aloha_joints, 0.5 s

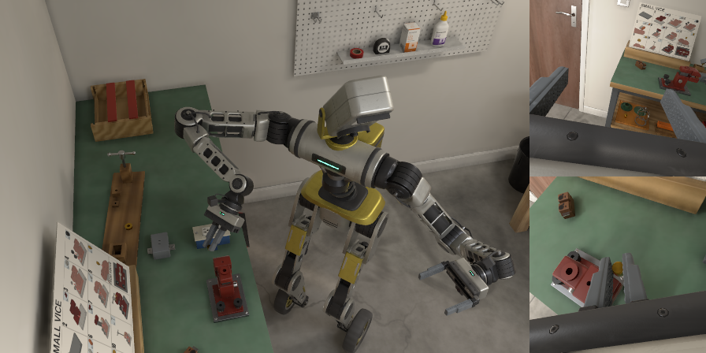R joints 105 55 -111 132 -141 75 93, 479 -198 161, 77 -6 -64, -7 -100 0, 13. L joints -18 36 67 112 -62 80 -51, 326 445 250, 82 -57 -7, -58 -81 -4, 110. Torso joints 420. Base. Camera 1241 494 1497, -59 -38 -71, -55 84 0
[-0.318, 0.621, 1.165, 1.950, -1.087, 1.403, -0.887, 1.00, 1.828, 0.956, -1.932, 2.312, -2.462, 1.310, 1.626, 0.12, 0.420, 0.000, 0.000, 0.000]

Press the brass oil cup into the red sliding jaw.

[-0.318, 0.621, 1.166, 1.950, -1.087, 1.403, -0.887, 1.00, 1.786, 0.837, -1.930, 2.382, -2.511, 1.373, 1.717, 0.00, 0.420, 0.000, 0.000, 0.000]
